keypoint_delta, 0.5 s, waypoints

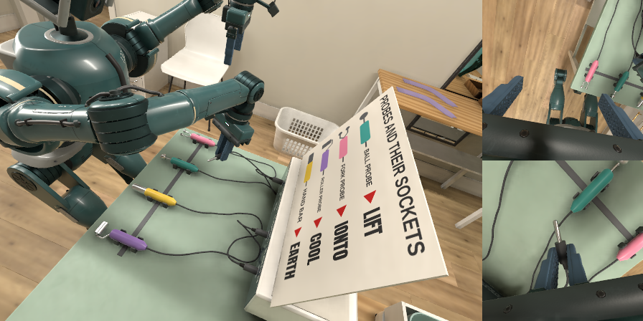R 43 489 504, -15 98 -12, -63 0 78, 14. L 35 294 737, 0 100 0, -22 0 -98, 110. Base. Camera 572, 14 70 70, 98 -20 0

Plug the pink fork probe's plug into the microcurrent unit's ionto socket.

R503496461535500510538500457 L499500500502500500502499500 B500500500
